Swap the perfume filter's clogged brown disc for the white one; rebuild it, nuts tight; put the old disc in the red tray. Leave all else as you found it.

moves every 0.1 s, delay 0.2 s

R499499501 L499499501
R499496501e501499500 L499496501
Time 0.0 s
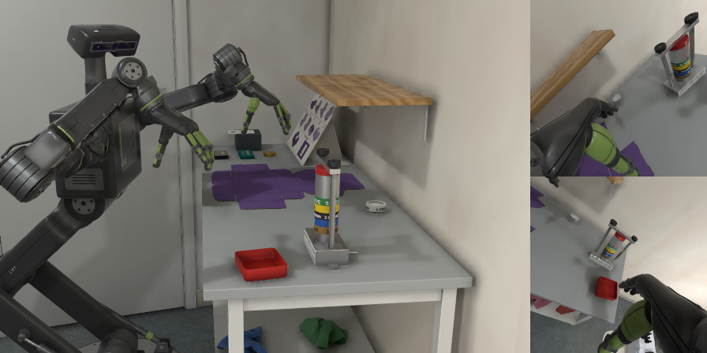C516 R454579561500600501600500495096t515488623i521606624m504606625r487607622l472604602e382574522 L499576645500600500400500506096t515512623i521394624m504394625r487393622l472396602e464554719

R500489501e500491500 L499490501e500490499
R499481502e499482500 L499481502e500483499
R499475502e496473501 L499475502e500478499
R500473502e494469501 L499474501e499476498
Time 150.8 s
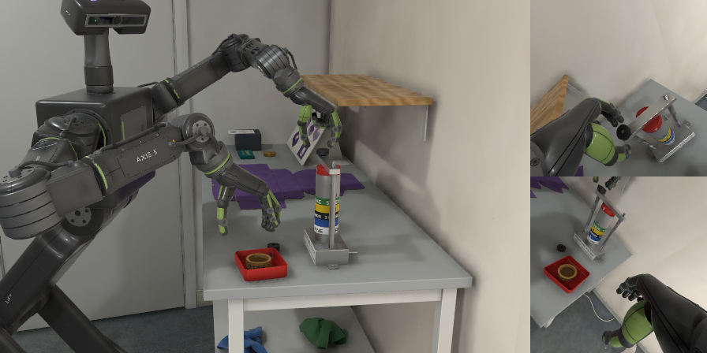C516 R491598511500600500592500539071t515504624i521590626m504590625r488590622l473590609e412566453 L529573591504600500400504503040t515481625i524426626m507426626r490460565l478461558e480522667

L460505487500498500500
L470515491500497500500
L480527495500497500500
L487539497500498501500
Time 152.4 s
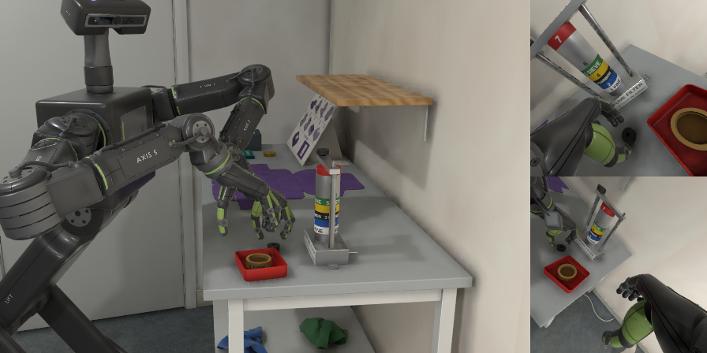C516 R491598511500600500592500539071t515504624i521590626m504590625r488590622l473590609e412566453 L503630582503600501401503490041t515481624i524426626m507426626r490460566l479461559e493543644

L501504501500499499500
L502510500
L502512500
L501511501t500495500i500506500m500506500
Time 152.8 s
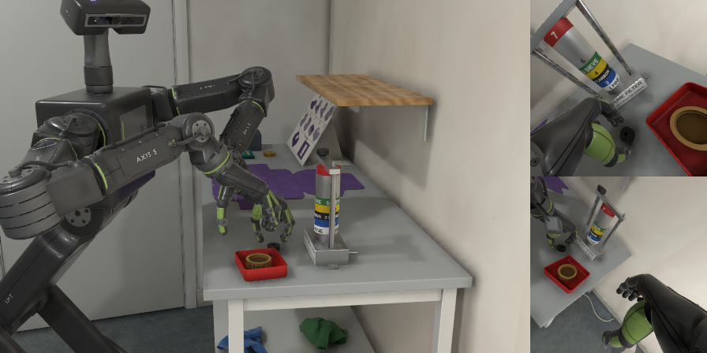C516 R491598511500600500592500539071t515504624i521590626m504590625r488590622l473590609e412566453 L504633582504600501401504489041t515481624i524426626m507426626r490460566l479461559e494546643

L500508502
L499503501t500495500i500506500m500506500
Lt500496500i500506500m500506500
Lt500496500i500506500m500506500
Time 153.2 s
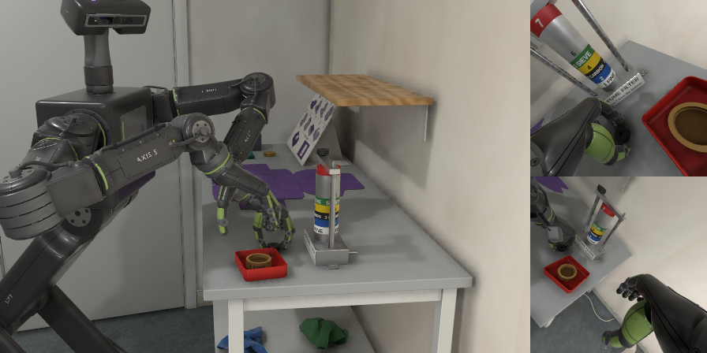C516 R491598511500600500592500539071t515504624i521590626m504590625r488590622l473590609e412566453 L504636582504600501401504489030t515477624i524432626m507432626r490460566l479461559e494549643

Lt500501500m500503500
Lt501493498i499503498m500503498
Lt501485496i499505498m499505497r500500497l500500498
Lt502480495i499507498m499507497
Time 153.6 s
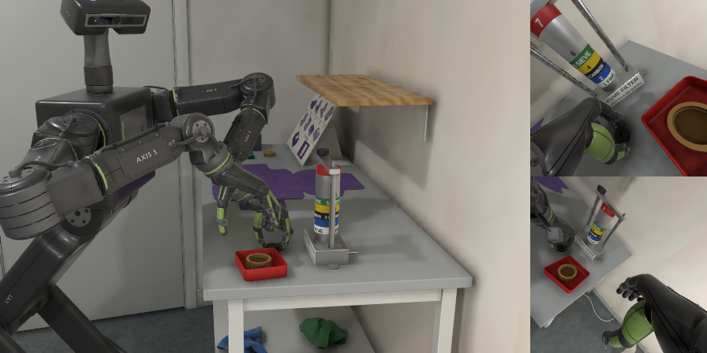C516 R491598511500600500592500539071t515504624i521590626m504590625r488590622l473590609e412566453 L504636582504600501401504489027t515477625i524436626m507435626r490460566l479461559e494549643

L499496501t501482496i499508498r500500497l501500497
L499493501i499509497m500508497r500500497
L500490501i498510497l501499498
L500490501r500500497l500500498
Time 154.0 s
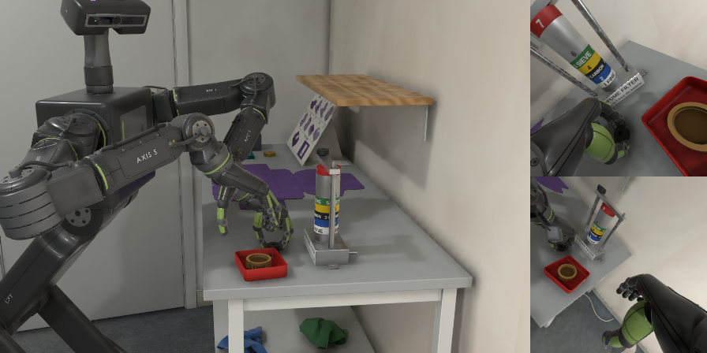C516 R491598511500600500592500539071t515504624i521590626m504590625r488590622l473590609e412566453 L504635582504600501401504489024t515474624i524435626m506435625r490460563l479461556e494549643

L499493501e499493500
Lr500499497l500500498
hold
hold
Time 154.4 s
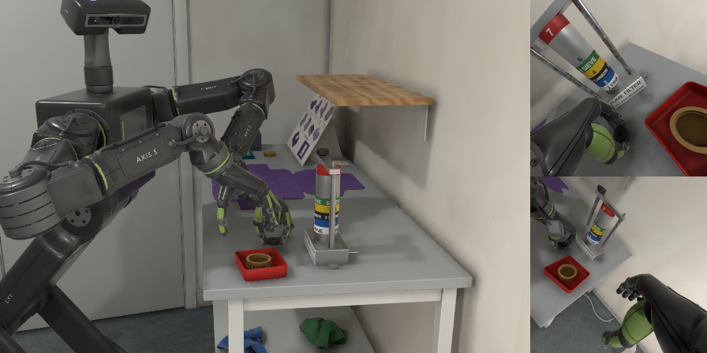C516 R491598511500600500592500539071t515504624i521590626m504590625r488590622l473590609e412566453 L504632582504600501401504489024t515474624i524435625m506435625r490460560l479460554e494546643

Lr500499498l500499498
L499498501
L499491501
L500481501r500499499l500499499
L502466500499501500500
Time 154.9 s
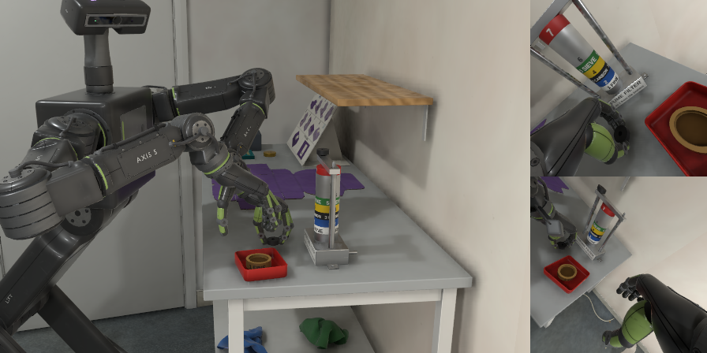C516 R491598511500600500592500539071t515504624i521590626m504590625r488590622l473590609e412566453 L504632582504600501401504489024t515474624i524435625m506435625r490458557l478459551e494546643

L503455499499502500500e491470511
L504449498500502500500e489467512
L505447497500502500500e487469510
L506446497500502500500
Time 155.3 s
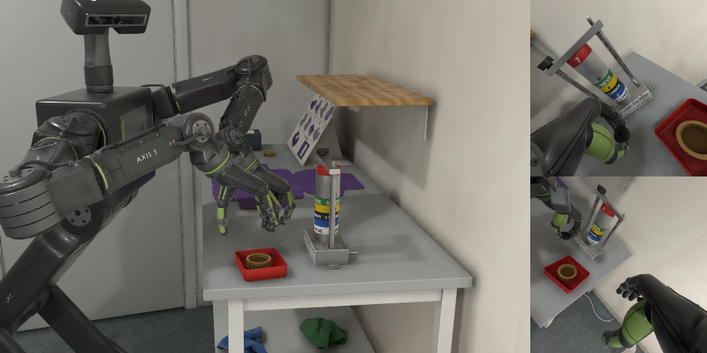C516 R491598511500600500592500539071t515504624i521590626m504590625r488590622l473590609e412566453 L505616581504600500401504491024t515474624i524435625m506435625r490458556l478458550e491537647

L506446498
L506448498500502500500
L506448497e487479507
L508452496500502501500e488481503
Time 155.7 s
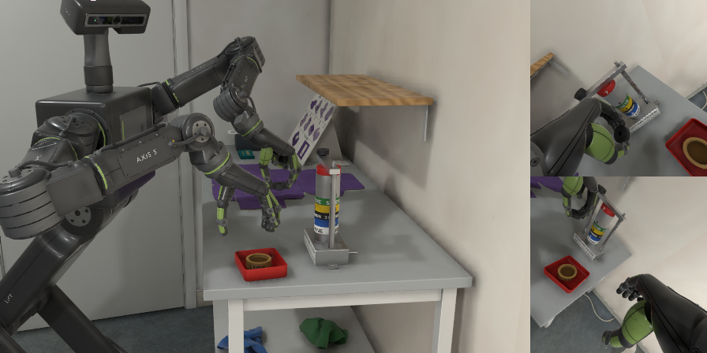C516 R491598511500600500592500539071t515504624i521590626m504590625r488590622l473590609e412566453 L508593580505600500400505493024t515474624i524436625m506435625r490458556l478458550e486525652

L511458494
L520470489499502500500
L529482484
L537493479500501500500
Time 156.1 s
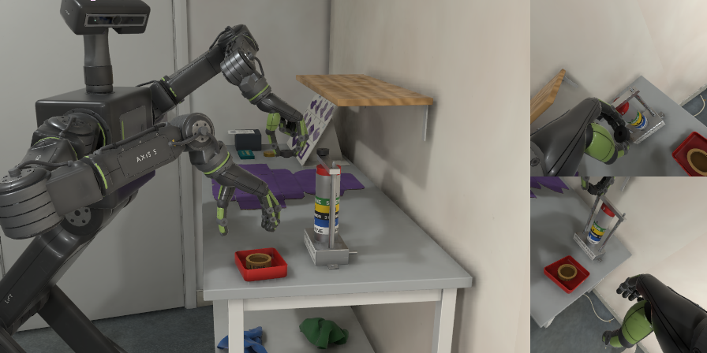C516 R491598511500600500592500539071t515504624i521590626m504590625r488590622l473590609e412566453 L513574577504600500400504496024t515474624i524436625m506435625r490458556l478458550e481517654

L541497477500502500500e508508471
L539499478
L531500483499501499500
L519504490
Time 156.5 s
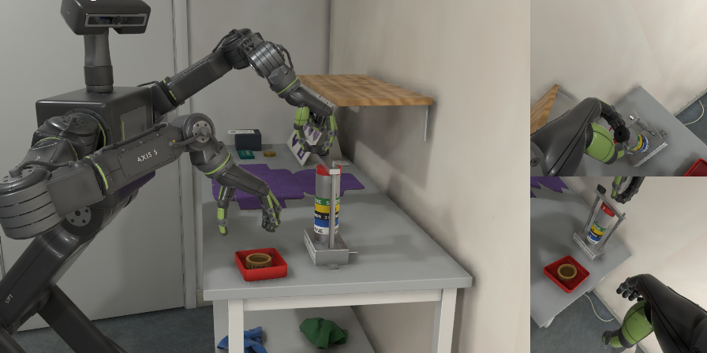C516 R491598511500600500592500539071t515504624i521590626m504590625r488590622l473590609e412566453 L530571567503600500400503499024t515474624i524436625m506435625r490458556l478458550e484520644

L509506496
L502504500
L499501501500500499500
hold
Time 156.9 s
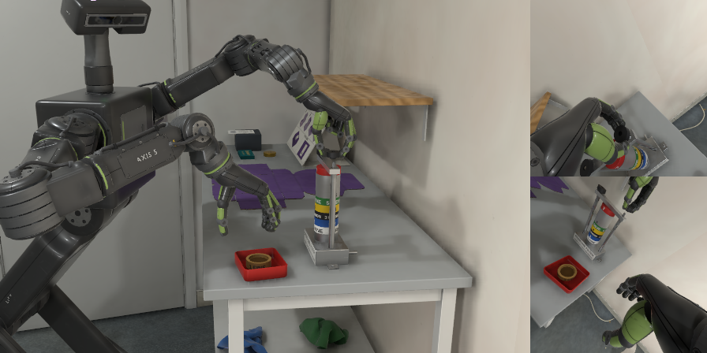C516 R491598511500600500592500539071t515504624i521590626m504590625r488590622l473590609e412566453 L538573563503600499400503500024t515474624i524436625m506435625r490458556l478458550e486524637

L499499501
hold
L499501502
L499503502
L500503502
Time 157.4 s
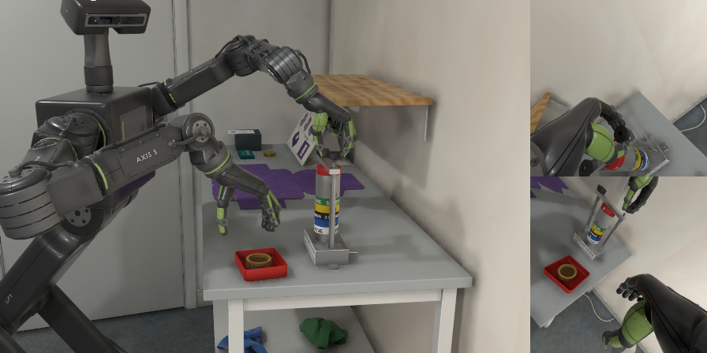C516 R491598511500600500592500539071t515504624i521590626m504590625r488590622l473590609e412566453 L538573562504600500400504500024t515474624i524436625m506435625r490458556l478458550e486524637

L501502502
L501502503
L500503503
L499504501
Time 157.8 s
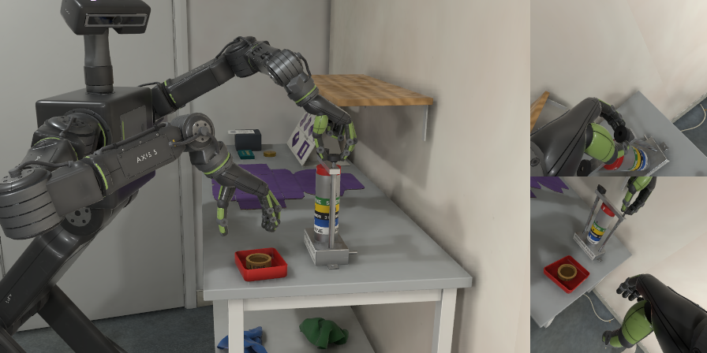C516 R491598511500600500592500539071t515504624i521590626m504590625r488590622l473590609e412566453 L538575563504600500400504500024t515474624i524436625m506435625r490458556l478458550e486525638

L498505500
hold
hold
L499500501
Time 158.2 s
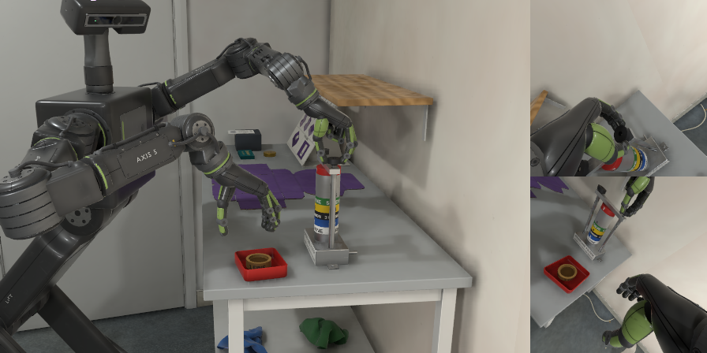C516 R491598511500600500592500539071t515504624i521590626m504590625r488590622l473590609e412566453 L538577563504600500400504499024t515474624i524436625m506435625r490458556l478458550e487526638

hold
L499500501500504500500
L499500501500524500500t501484496i499508498m500507498r499499500e503505520
L499500501500544500500t501487496i499506498m500505498
L499500502500550500500t501495499i500502499m500502499r500500499
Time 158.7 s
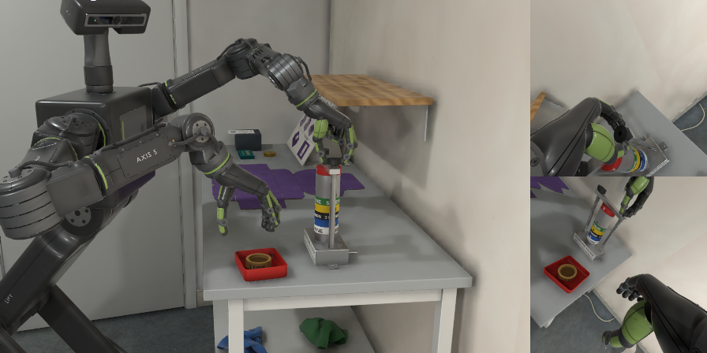C516 R491598511500600500592500539071t515504624i521590626m504590625r488590622l473590609e412566453 L538577563504600499401504515024t514474624i524436625m506435625r490457556l478458550e487526641

L499499502500547499500t500501500i500499500m500499500r501501500
L495498502499539499500t500503500i500498500m500497500e505521518
L484498501499522500500t499505500i500496500m500496500e500508513
L474498500t500505500i500493500m500493500r500501504l500500503e497498510
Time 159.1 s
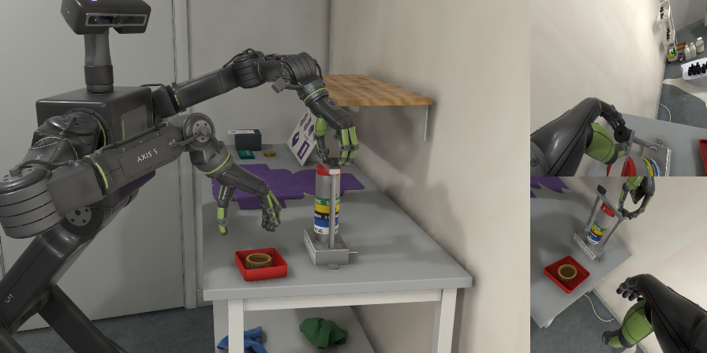C516 R491598511500600500592500539071t515504624i521590626m504590625r488590622l473590609e412566453 L538577563503600498428504569027t515475624i524433625m506434625r490458556l478458550e490534652

L473498501500501500500t500503500m500497499l500501503e497496508
L480499506t500501500i500497500r499501507l501502506e497497509
L490499514m500504498l500501503e497499512
L499499520l501502503e497502515
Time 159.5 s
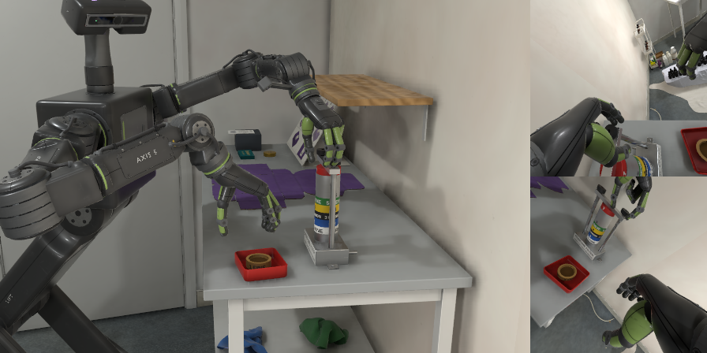C516 R490598511500600500592500539071t515504624i521590626m504590625r488590622l473590609e411566453 L529577563503600497437504578041t515480624i524426626m506423626r491459559l478459553e489535656

L508499523m500504499r500500502l501501503e497504515
L516500524m499504500r500500502e498505512
L526501523m496504500r500500502e500506507
L528502515l500500501e502505499
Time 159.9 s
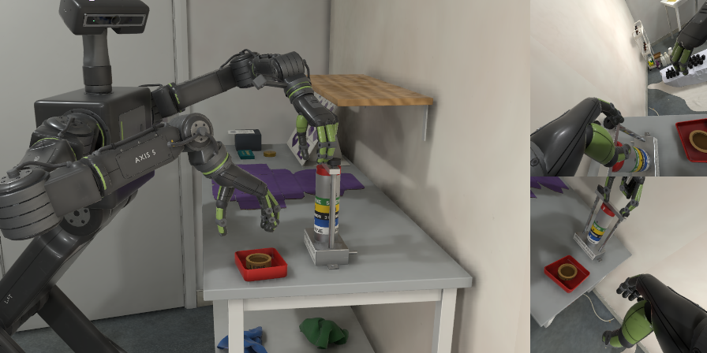C516 R490598510500600500592500539071t515504624i521590626m504590625r488590622l473590609e412566453 L528576569502600496438504579038t515480624i524426625m509428624r490459564l479461558e488536662

L525502504m499498501
L518501494i500494501
L507498487
L497498485i500499500
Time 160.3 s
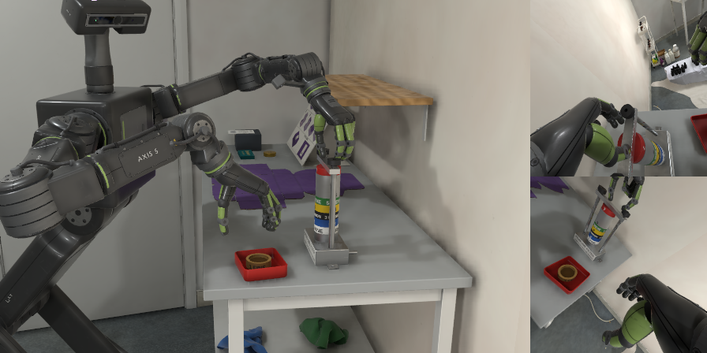C516 R491598511500600500592500539071t515504624i521590626m504590625r488590622l473590609e412566453 L539577574502600497437504577038t515480624i524428625m506428625r490459566l479461559e488538663

L489498484
L482499483i501501500
L476499484
L475499489i501507499m501499500
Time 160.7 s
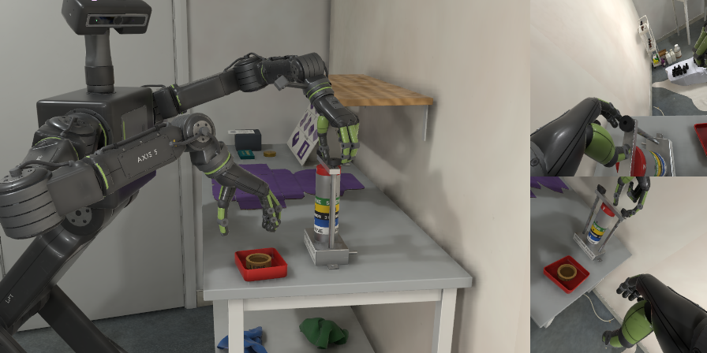C516 R491598511500600500592500539071t515504624i521590626m504590625r488590622l473590609e412566453 L538577567503600497436504577041t515480624i523421626m506427625r490459566l479461559e490537658

L477499496500501500500m501505499
L482499505i500501500m501508499e497495507
L490499514i499499500m500506499e496497512
L499500519m500505499e496501515
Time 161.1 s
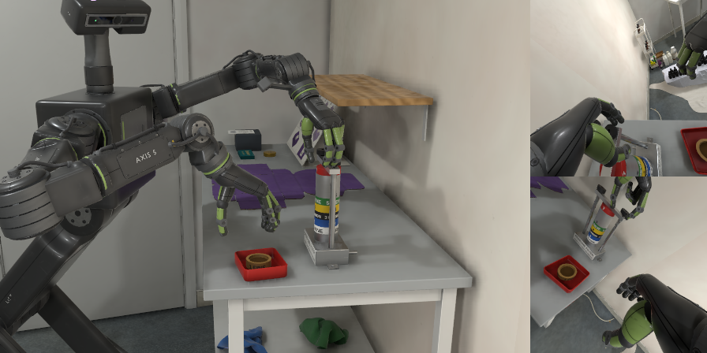C516 R490598511500600500592500539071t515504624i521590626m504590625r488590622l473590609e411566453 L529577563503600497437504577040t515480624i524428625m507424626r490459566l479461559e489536656

L508500522i500499500
L516500524
L524501522
L525503513m499495501
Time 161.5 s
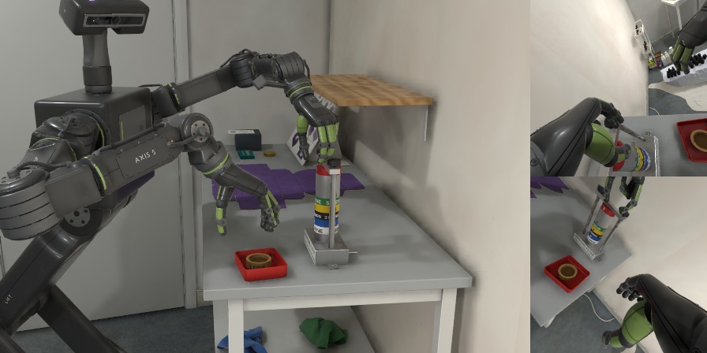C516 R490597511500600500592500539071t515504624i521590626m504590625r488590622l473590609e412566453 L530576571503600497437505578035t515480624i524427625m507433623r490459566l479461559e487536664

L524501503m499496501
L518501494i500494501
L508499488i500495501
L498499485m500499500
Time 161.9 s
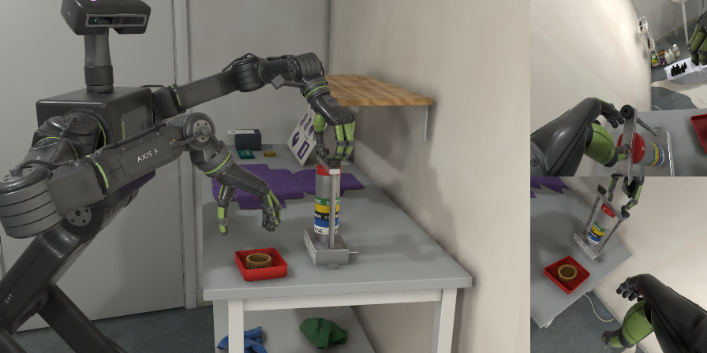C516 R491598511500600500592500539071t515504624i521590626m504590625r488590622l473590609e412566453 L540577573502600497437504577038t515480624i524428625m506428625r490459566l479461559e489539662

L489498484i500500501e501494489
L482498483i501501500e500492490
L476499484
L475499488i501507499
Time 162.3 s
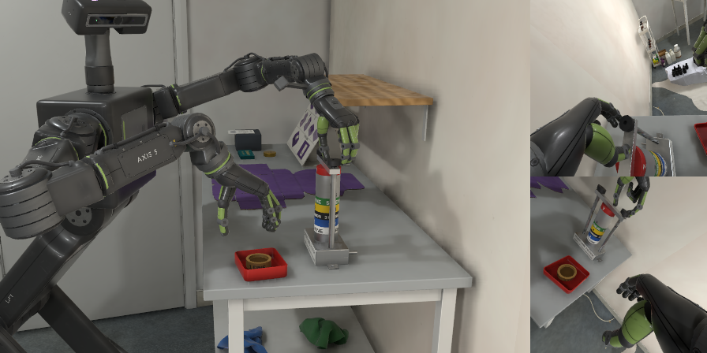C516 R491598511500600500592500539071t515504624i521590626m504590625r488590622l473590609e412566453 L539577567503600497436504577041t515480624i523421626m506427625r490459566l479461559e490537658

L477499496m501505499
L482500505i500501500m501508499
L490499514i500499500m501507499
L498499520m500506499
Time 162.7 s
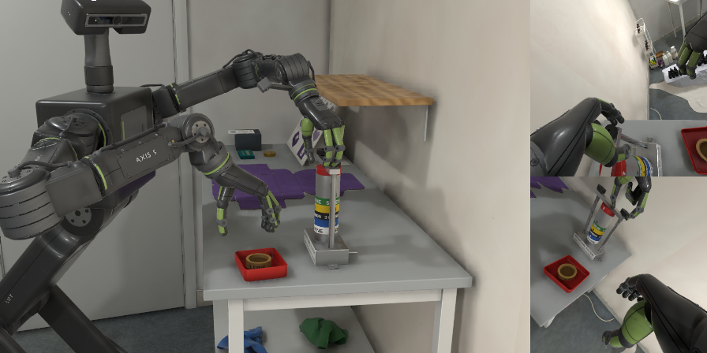C516 R490598511500600500592500539071t515504624i521590626m504590625r488590622l473590609e411566453 L529577563503600497437504577040t515480624i524428625m506423626r490459566l479461559e489535656

L507499522
L516500524
L524501521e499504507
L525502513m499496501e501503499
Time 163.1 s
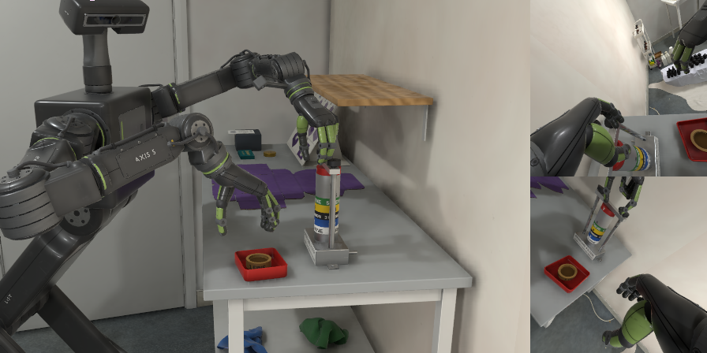C516 R490598511500600500592500539071t515504624i521590626m504590625r488590622l473590609e412566453 L529577570503600497438505578036t515480624i524427625m508433624r490459566l479461559e488536663

L523501503m499496501
L517501494i499494501
L508499488i500494500
L498498485i500497500m500499500
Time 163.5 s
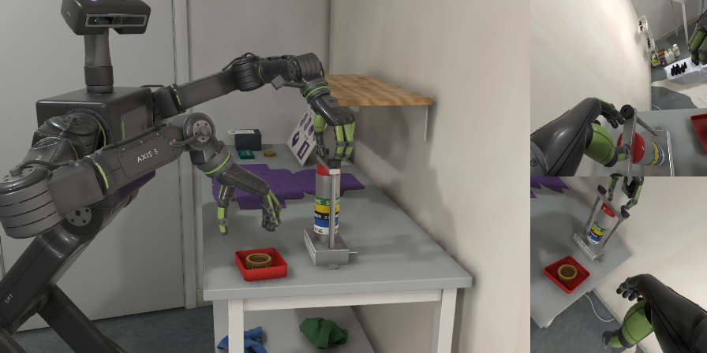C516 R491598511500600500592500539071t515504624i521590626m504590625r488590622l473590609e412566453 L539578574502600497437504577036t515480624i524429625m506428625r490459566l479461559e488538663

L489498483i501500500
L485498484
L488498490i501504500
Li500506500
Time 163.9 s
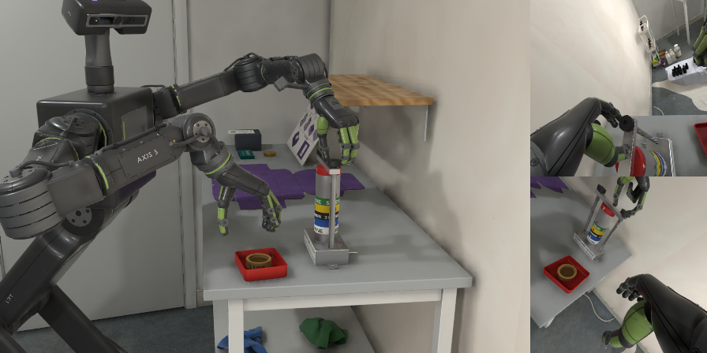C516 R491598511500600500592500539071t515504624i521590626m504590625r488590622l473590609e412566453 L539578567503600497436504577041t515480624i523421626m506427625r490459566l479461559e490538658

Li500506500m501501500
Li500506499
Li500507499
L497499501i499507499m501503499
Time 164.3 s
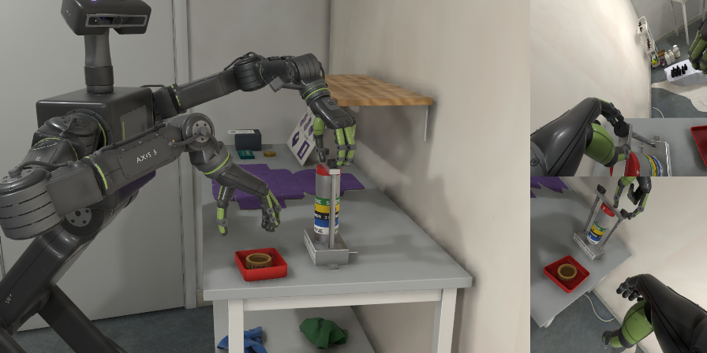C516 R491598511500600500592500539071t515504624i521590626m504590625r488590622l473590609e412566453 L537577565503600497437504577041t515480624i524424626m506425626r490459566l479461559e490537656

L492499499i499507499
L483499495i498507499
L478498494i499507499m500505499e498492499
L478499498i499502499
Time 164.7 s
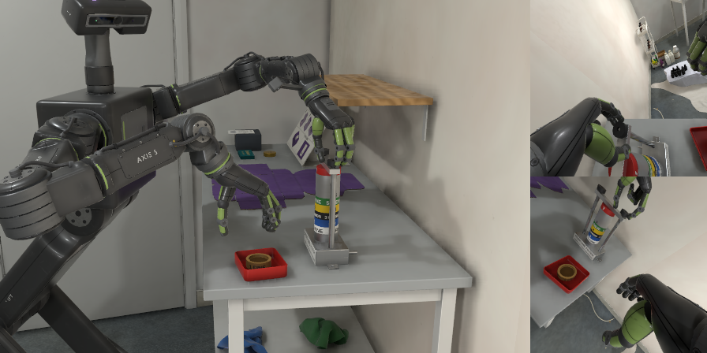C516 R491598511500600500592500539071t515504624i521590626m504590625r488590622l473590609e412566453 L535577564503600497437504577041t515480624i524427626m507422626r490459566l479461559e490537656

L483499506i500497500m500509498
L491500515i500495500m500507498
L500499520i501496501
L509499522m499500500
